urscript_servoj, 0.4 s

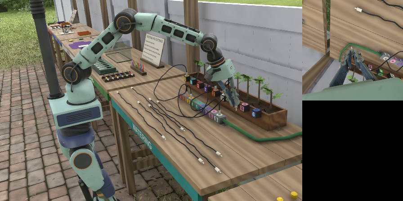R joints 43 47 9 67 -2 46 -72, 612 -421 1068, 33 -15 -93, -52 80 -31, 10. Torso joints 440. Base. Camera -160 -1485 1595, 32 87 -36, 92 -38 -9
servoj([0.7419, 0.8207, 0.1487, 1.1645, -0.0310, 0.8021, -1.2496])
rq_move(237)
set_torso([0.440])
set_base([0.000, 0.000, 0.0000])

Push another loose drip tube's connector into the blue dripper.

servoj([0.7623, 0.8429, 0.2206, 1.1534, 0.1266, 0.7259, -1.1138])
rq_move(255)
